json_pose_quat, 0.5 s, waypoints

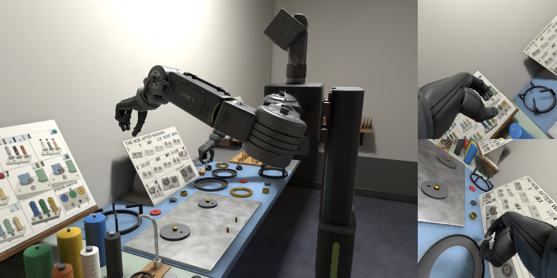R 474 -257 119, 4 2 -100, 65 76 4, 0, tips 15 30 90, 16 46 92, 5 37 55, -8 35 49, -18 35 44. L 439 380 400, 34 -9 -94, -91 24 -35, 22, tips 13 -22 104, 20 -56 105, 5 -56 105, -8 -34 55, -18 -33 50. Base. Camera -61 1082 555, 35 -91 -21, -93 -36 0
{"right": {"position": [0.474, -0.257, 0.119], "rotation": [0.015, 0.344, 0.939, 0.013], "gripper": 0.000, "thumb": [0.015, 0.030, 0.090], "index": [0.016, 0.046, 0.092], "middle": [0.005, 0.037, 0.055], "ring": [-0.008, 0.035, 0.049], "little": [-0.018, 0.035, 0.044]}, "left": {"position": [0.439, 0.380, 0.400], "rotation": [0.110, -0.599, 0.781, -0.139], "gripper": 0.022, "thumb": [0.013, -0.022, 0.104], "index": [0.020, -0.056, 0.105], "middle": [0.005, -0.056, 0.105], "ring": [-0.008, -0.034, 0.055], "little": [-0.018, -0.033, 0.050]}, "base": [0.000, 0.000, 0.000]}

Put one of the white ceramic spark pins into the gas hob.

{"right": {"position": [0.377, -0.073, 0.099], "rotation": [0.013, 0.120, 0.992, 0.033], "thumb": [0.015, 0.034, 0.089], "index": [0.016, 0.041, 0.090], "middle": [0.005, 0.037, 0.056], "little": [-0.017, 0.035, 0.044]}, "left": {"position": [0.440, 0.380, 0.400], "middle": [0.005, -0.057, 0.105]}, "base": [0.000, 0.000, -0.001]}
